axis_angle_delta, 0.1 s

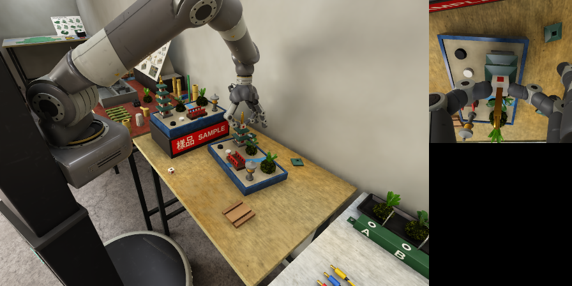R 567 -254 122, -10 -8 -99, 85 -52 -4, 21, tips 0 -24 158, 30 95 176, 0 20 161, -30 95 176. Base. Camera -175 -585 581, 70 44 -56, 54 -84 0

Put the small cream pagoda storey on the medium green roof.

position: 0.0 0.0 0.0; rotation: 0.41 -0.87 0.29 0.1; gripper: 2.4; thumb: 0.0 -0.2 0.0; index: 0.0 0.0 0.0; middle: 0.0 0.2 0.0; ring: 0.0 0.0 0.0
base: 0.0 0.0 0.0
